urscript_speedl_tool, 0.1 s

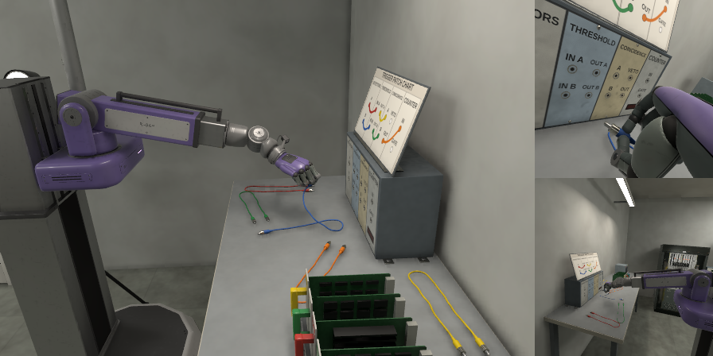R 117 483 1112, 43 90 -3, 61 -32 -73, 0, tips 18 38 104, 19 56 103, 7 33 70, -8 29 64, -17 31 57. Base. Camera 589, -2 37 93, 100 5 0

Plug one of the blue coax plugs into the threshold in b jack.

speedl(in_tool([0.064, -0.016, 0.031, -0.04, 0.10, 1.09]), a=5)
rq_move(254)
set_thumb([0.000, 0.000, 0.000])
set_index([0.000, 0.000, 0.000])
set_middle([0.000, 0.000, 0.000])
set_ring([0.000, 0.000, 0.000])
set_little([0.000, 0.000, 0.000])
set_base([0.000, 0.000, 0.00])
